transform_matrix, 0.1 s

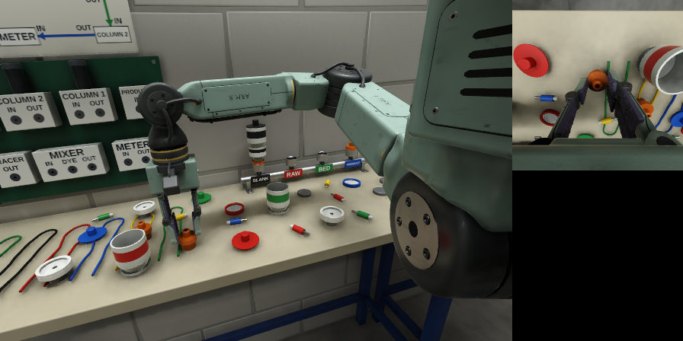R 546 273 46, 0 0 -100, 2 100 0, 32. Base. Camera 109 229 316, 91 -24 -35, -28 -96 -7
matrix: -1.000 0.018 0.003 0.546 0.018 1.000 0.004 0.273 -0.003 0.004 -1.000 0.046; gripper: 0.032
base: 0.000 0.000 0.000

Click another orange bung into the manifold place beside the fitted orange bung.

matrix: -1.000 0.018 0.003 0.545 0.018 1.000 0.004 0.273 -0.003 0.004 -1.000 0.046; gripper: 0.007
